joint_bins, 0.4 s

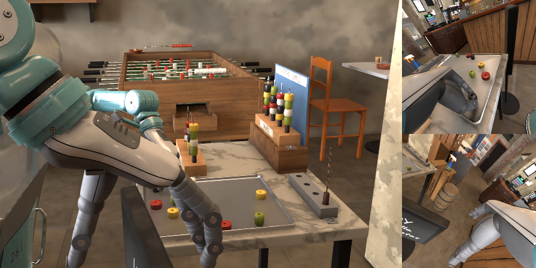R joints 161 79 -88 116 100 -104 39, 431 -369 231, 0 0 -100, 100 0 0, 96, tips 15 -12 123, 21 106 124, 4 106 125. L joints 95 84 -68 133 106 -56 17, 430 219 23, -22 -30 -93, -81 59 0, 5, tips 14 -31 124, 16 -59 125, 6 -44 69. Torso joints 119. Base. Camera 457 -692 447, 9 95 -31, 100 -9 -1

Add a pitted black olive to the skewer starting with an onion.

128 128 128 128 128 128 128 255 128 128 128 128 128 128 128 128 128 140 137 143 119 145 109 131 0 128 128 128 128 128 128 128 128 126 128 128 128 128
